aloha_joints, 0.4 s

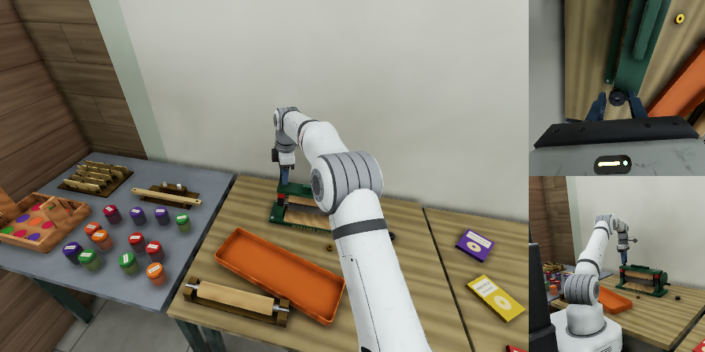R joints -37 53 52 0 75 -84, 631 422 178, 0 -1 -100, -86 -50 0, 39. Torso joints 481. Camera 1 188 728, 69 34 -63, 44 -90 0
[-0.638, 0.932, 0.908, -0.005, 1.304, -1.460, 0.36, 0.481]

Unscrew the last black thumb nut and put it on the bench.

[-0.637, 0.930, 0.911, -0.001, 1.304, -0.459, 0.36, 0.481]
